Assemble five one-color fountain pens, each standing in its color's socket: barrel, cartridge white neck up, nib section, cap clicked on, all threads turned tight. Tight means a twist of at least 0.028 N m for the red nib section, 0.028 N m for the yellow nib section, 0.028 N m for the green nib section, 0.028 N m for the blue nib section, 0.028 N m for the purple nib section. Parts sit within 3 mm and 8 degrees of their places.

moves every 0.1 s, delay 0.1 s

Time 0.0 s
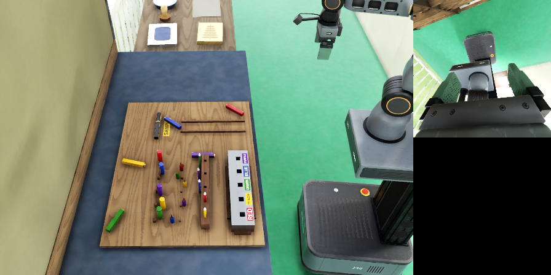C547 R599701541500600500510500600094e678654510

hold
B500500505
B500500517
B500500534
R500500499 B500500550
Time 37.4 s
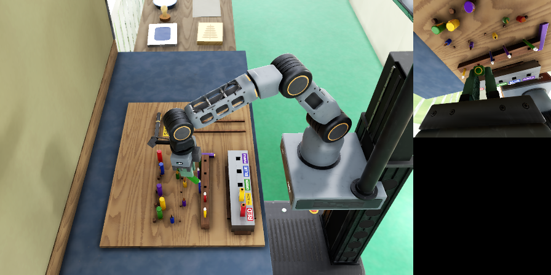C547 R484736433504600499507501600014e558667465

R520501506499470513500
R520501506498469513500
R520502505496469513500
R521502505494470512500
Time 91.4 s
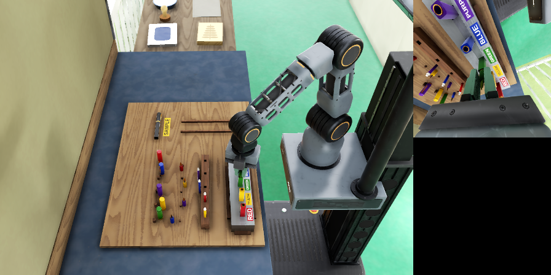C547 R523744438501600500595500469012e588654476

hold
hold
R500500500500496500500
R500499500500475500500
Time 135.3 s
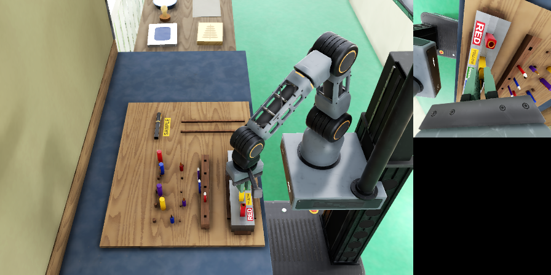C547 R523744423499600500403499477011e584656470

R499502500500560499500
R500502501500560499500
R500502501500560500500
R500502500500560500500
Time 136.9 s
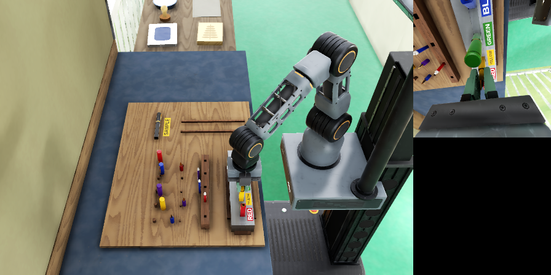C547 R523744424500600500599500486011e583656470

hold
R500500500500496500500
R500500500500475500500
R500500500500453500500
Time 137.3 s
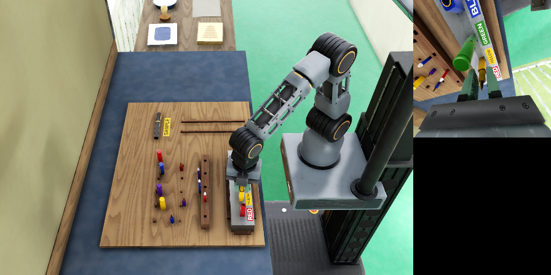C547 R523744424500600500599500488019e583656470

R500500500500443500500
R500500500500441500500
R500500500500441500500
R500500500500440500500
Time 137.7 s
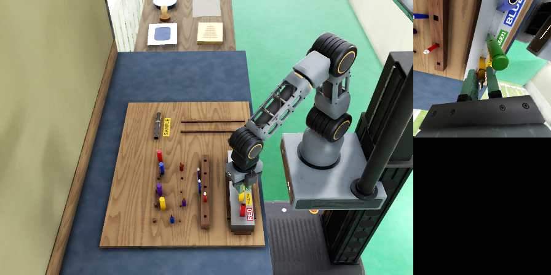C547 R523745424500600500574500567019e583656470

R500500500500440500500
R500500500500441500500
R500500500500441500500
R500500500500441500500
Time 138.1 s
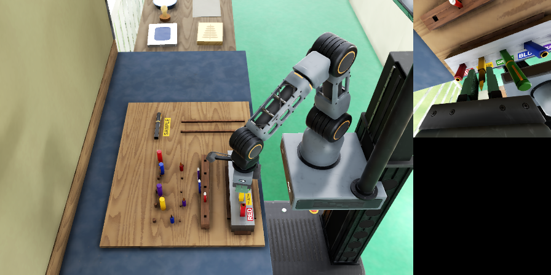C547 R523745424500600500494500600019e583656470

R500500500500440500500
R500500500500440500500
R500500500500441500500
R500500500500441500500
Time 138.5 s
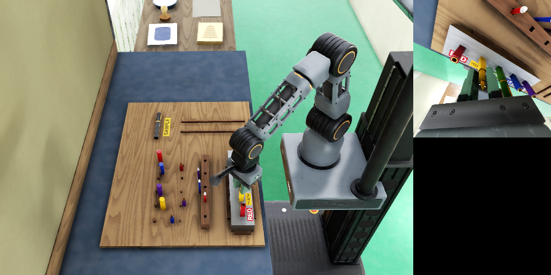C547 R523745424500600500418500558019e583656470

R500500500500441500500
R500500500500441500500
R500500500500440501500
R500500500500440501500
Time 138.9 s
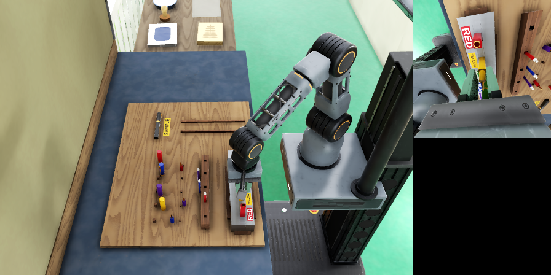C547 R523745424500600500404500472019e583656470

R500500500500441500500
R500500500500441500500
R500500500500440500500
R500500500500445500489
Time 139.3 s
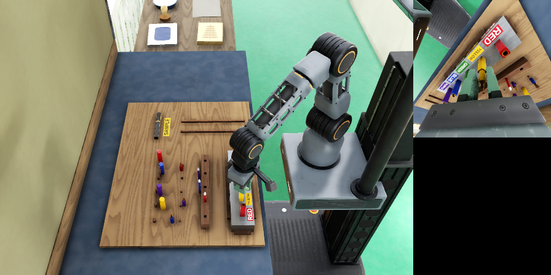C547 R523745423500600500462500408019e583656470

R500500500500466500500
R500500500500488500500
R500500500
R500500500500500500500
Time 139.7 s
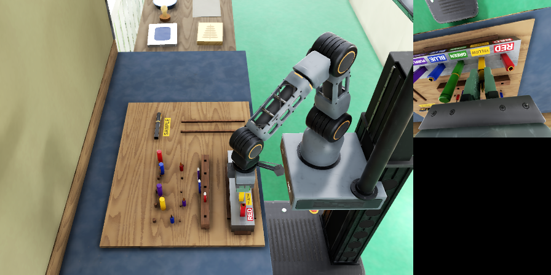C547 R523745423500600500503500400012e583656470

hold
R500500500500500500496
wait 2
R500500500500525500500
R500500500500550500500
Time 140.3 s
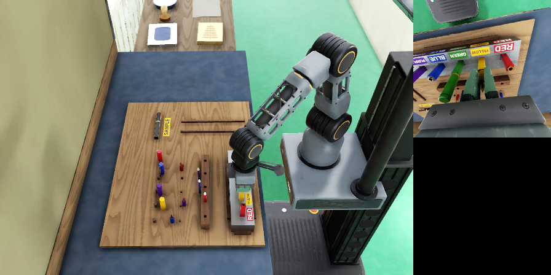C547 R523745423500600500488500401012e583656470

R500500500500559500500
R500500500500559500500
R500500500500559500500
R500500501500559500500
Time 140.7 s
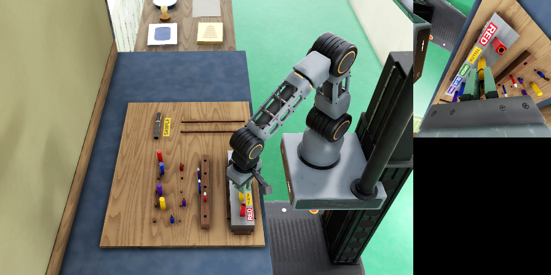C547 R523745423500600500415500447012e583656470

R500500501500559500500
R500500500500560500500
R500500500500560500500
R500500500500559500500
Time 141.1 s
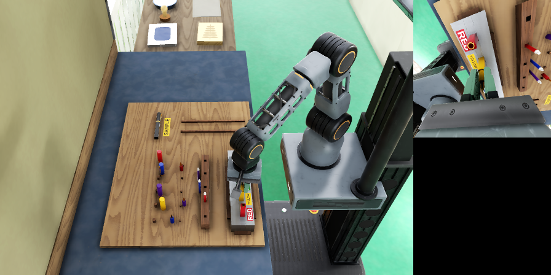C547 R523745423499600501406499533012e583656470

R500500500500559499500
R500500500500559499500
R500500500500560500500
R500500500500560500500
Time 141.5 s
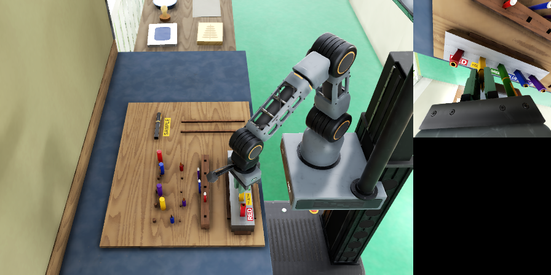C547 R523745423500600501467499594012e583656469

R500500500499559500500
R500500500499559500500
R500500500500559500500
R500501500500559500500
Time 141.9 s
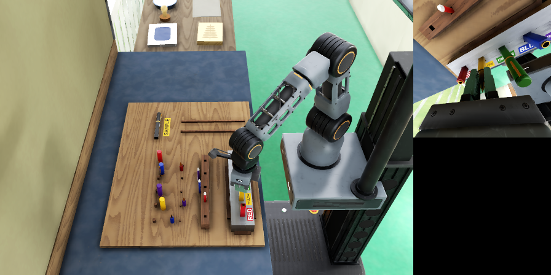C547 R523745424501600500552499585012e583656470

R500501500500560500500
R500500500500560500500
R500500500500559500500
R500501500500555501510
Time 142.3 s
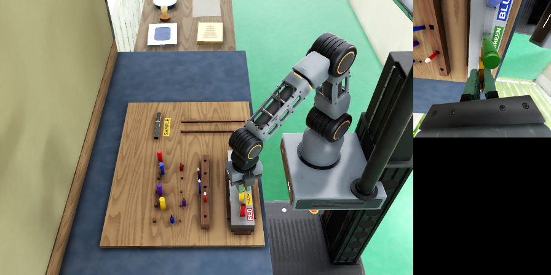C547 R523745423501600500599499512012e583656470

R500500500500535501507
hold
hold
R500500500500500500500
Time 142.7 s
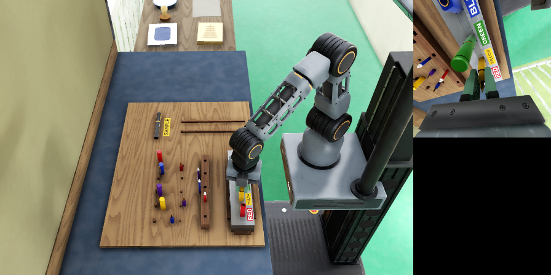C547 R523745423500600500598500481021e583656470

hold
R500500500500496500500
R500500500500475500500
R500500500500453500500
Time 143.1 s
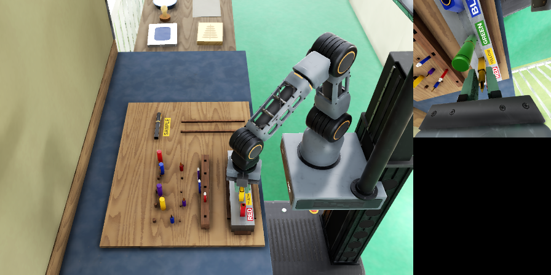C547 R523745423500600500600500497019e583656470

R500500500500442500500
R500500500500440500500
R500500500500441500500
R500500500500441500500
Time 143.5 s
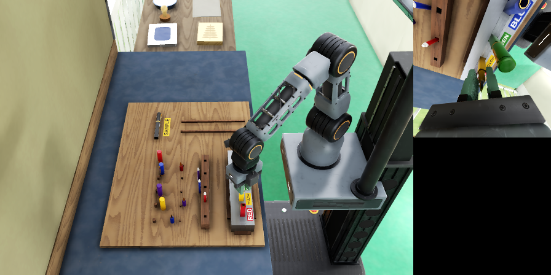C547 R523745423500600500566500575019e583656470

R500500500500440500500
R500500500500441500500
R499500500500441500500
R499500500500440500500
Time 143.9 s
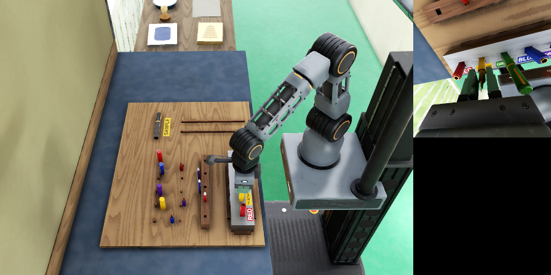C547 R523745423500600500483500599019e583656470

R500500500500440500500
R500500500500441500500
R500500500500441500500
R500500501500441500500
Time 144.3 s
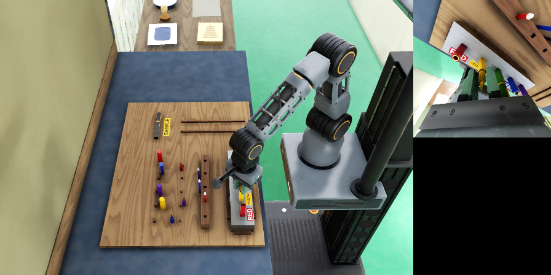C547 R523745423500600500412500548019e583656470

R500500501500441500500
R500500500500440501500
R500500500500440501500
R500500500500441500500
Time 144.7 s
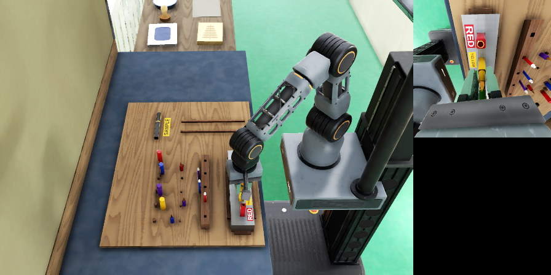C547 R523745423499600500408499461019e583656470

R500500500501441500500
R500500500500441500500
R500499500500441500500
R500499500500444500490
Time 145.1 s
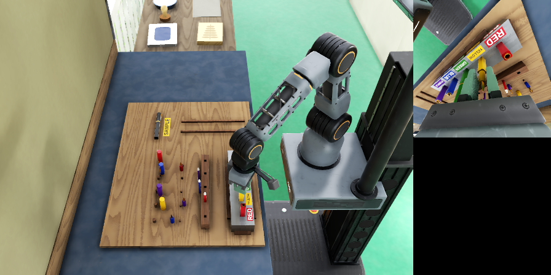C547 R523745424500600500472500404019e583656470

R500500500500465500500
R500500500500488500500
hold
R500500500
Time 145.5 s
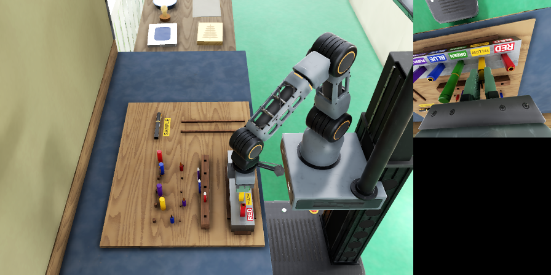C547 R523745423500600500503500400012e583656470

hold
R500500500500500500496
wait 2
R500500500500525500500
R500500500500550500500
R500500500500558500500
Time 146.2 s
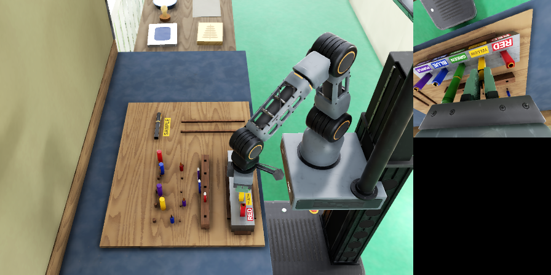C547 R523745423500600500467500406012e583656470

R500500500500559500500
R500500500500560500500
R500500500500559500500
R500500500500559500500
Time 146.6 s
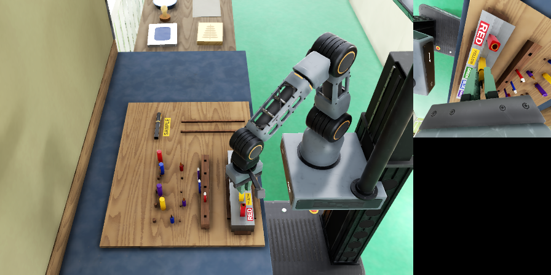C547 R523745423500600500406500467012e583656470

R500500500500559500500
R500500500500560500500
R500500500500560500500
R500500500500559500500
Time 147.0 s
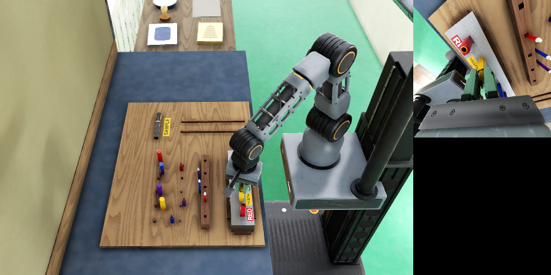C547 R523745423500600501415500553012e583656469

R500500500500559500500
R500500500500559500500
R500500500500560500500
R500500500500560500500
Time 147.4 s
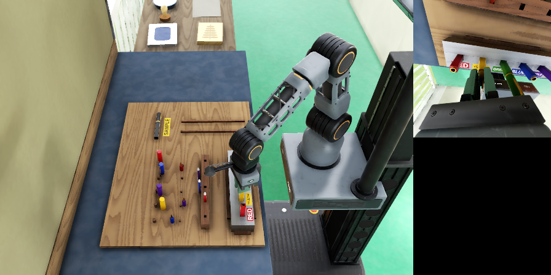C547 R523745423500600501488499599012e583656469

R500500500500559500500
R500500500499559500500
R500500500499559500500
R500500500500559500500
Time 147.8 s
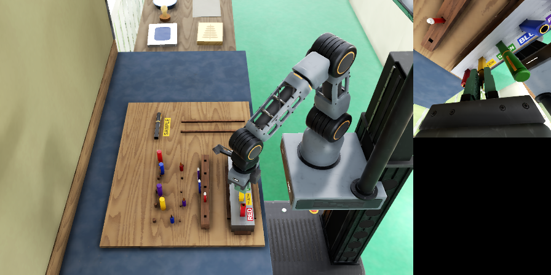C547 R523745423501600500570499571012e583656470

R500500500500560500500
R500500500500560500500
R500500500500555500510
R500500500500534500507
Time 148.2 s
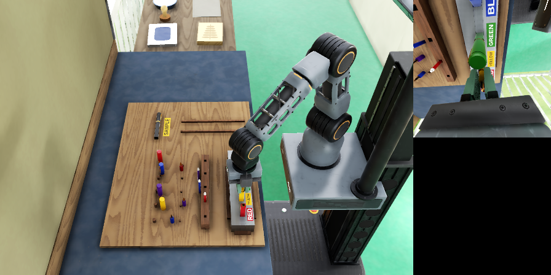C547 R523745423501600500600499492012e583656470

R500500500500512500500
hold
hold
hold
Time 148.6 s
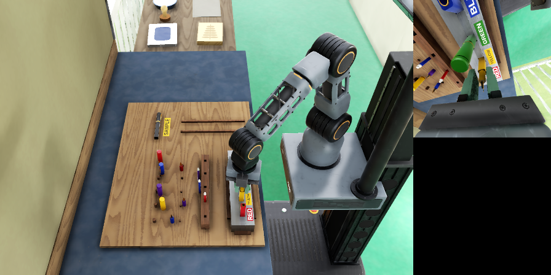C547 R523745423501600500598499481019e583656470

R500500500500496500500
R500500500500475500500
R500500500500453500500
R500500500500443500500
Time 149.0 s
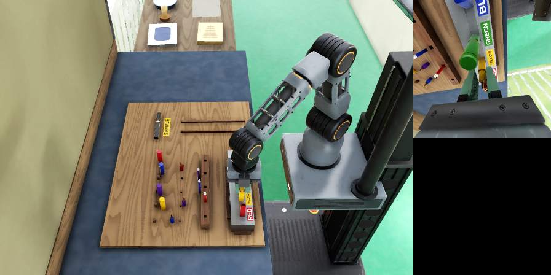C547 R523745423501600500598499518019e583656469

R500500500500441500500
R500500500500441500500
R500500500500440500500
R500500500500440500500
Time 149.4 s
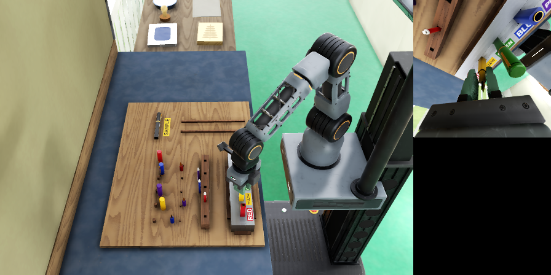C547 R523745423500600501548499588019e583656469

R500500501500441500500
R500500501500441500500
R500500500500441500500
R500500500500441500500
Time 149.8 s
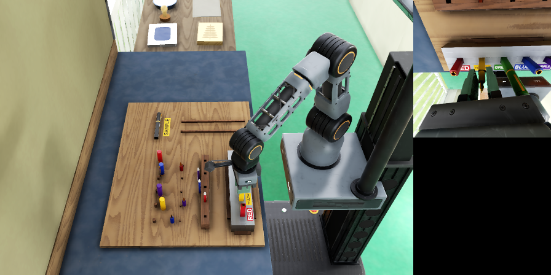C547 R523745423500600501462499592019e583656470

R500500500500440500500
R500500500500440500500
R500500500500441500500
R500500500500441500500
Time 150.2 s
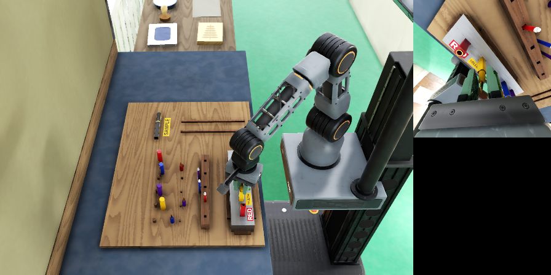C547 R523745423500600500404500527019e583656470

R500500500500441500500
R500500500500440500500
R500500500500440500500
R500500500500441500500
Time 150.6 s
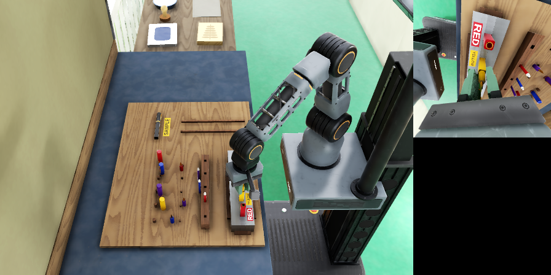C547 R523745423500600500419500442019e583656470

R500500500500441500500
R500500500500441500500
R500500500500445500490
R500499500500465501500
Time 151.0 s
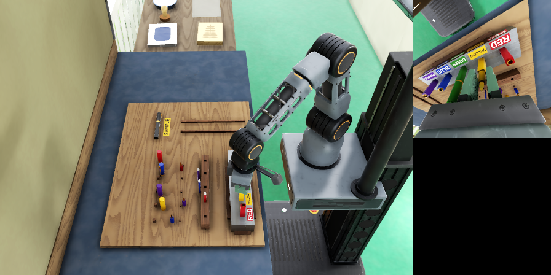C547 R523745423500600500492500400019e583656470

hold
R500500501500498500500
hold
hold
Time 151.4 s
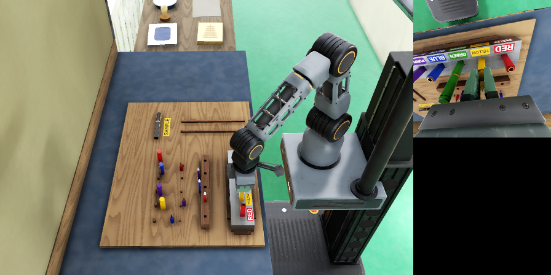C547 R523745423500600500503500400011e583656470

R500500500500500500497
R500500500500500500497
R500500500500500500497
R500500500500504500497
R500500500500525500497
R500500500500547500497
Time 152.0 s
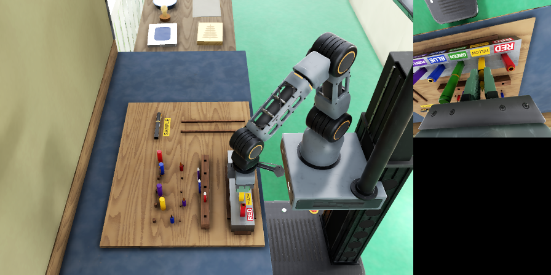C547 R523745423500600500487500401011e583656470

R500500500500556500497
R500500500500557500497
R500500500500558500497
R500500500500558500497
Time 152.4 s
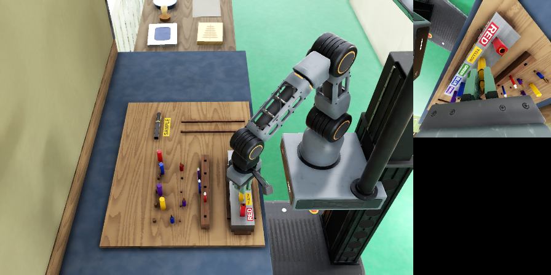C547 R523745423499600500417500445011e583656470

R500500500500558500497
R500500500499558500497
R500500500499558500497
R500500500500558500504
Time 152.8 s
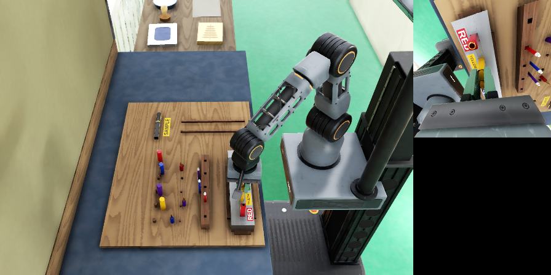C547 R523745424499600500404499528011e583656470

R500500500500558499500
R500500500499558500500
R500500500499558500500
R500500500500558500500
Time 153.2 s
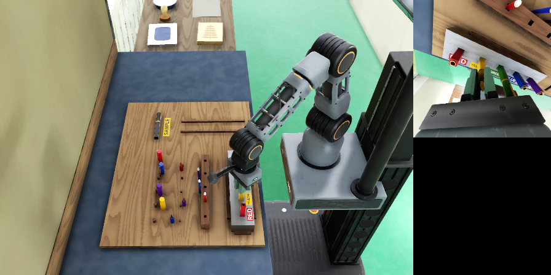C547 R523745424500600500460500592011e583656470

R500500500500558500500
R500500500500558500500
R500500500500558500500
R499500500500558500500
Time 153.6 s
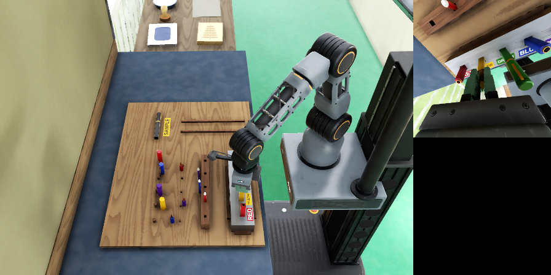C547 R523745424501600501545499589011e583656469

R499500500500559500500
R500500500500558501500
R500500500500558501500
R500501500500559500500
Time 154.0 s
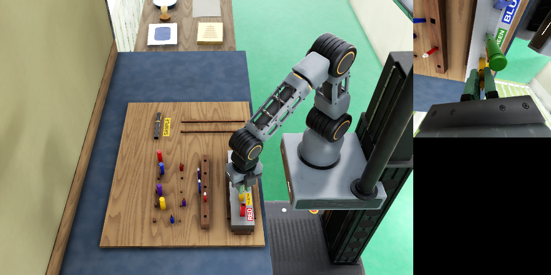C547 R523745423500600500597500523012e583656470

R500501500500559500504
R500501500500554500515
R500500500500534500500
R500500500500513500500
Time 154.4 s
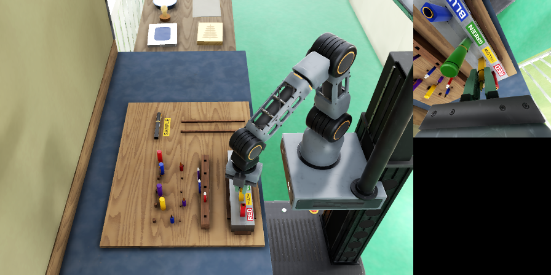C547 R523745423500600500588500453012e583656470

hold
hold
hold
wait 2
R500488500
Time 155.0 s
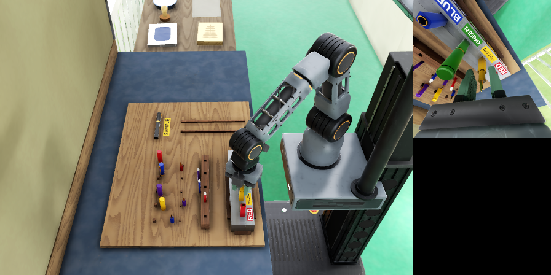C547 R523746423500600500587500451027e583656470

R500475500
R500470501
R498473500
R486482499500498500500
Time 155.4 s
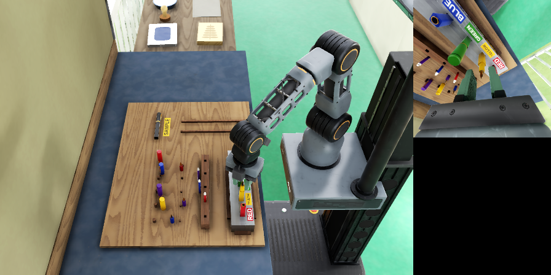C547 R523735423500600500587500451027e586655472

R471492499500494500500
R458502499500486500500
R450508499500480500500
R447511499500477500500
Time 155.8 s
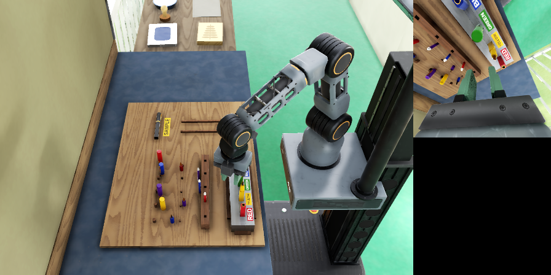C547 R509733423500600500593500464027e575659467

R446513499500476500500
R447514499500475501500
R447516498500475501500
R448519498500476501500
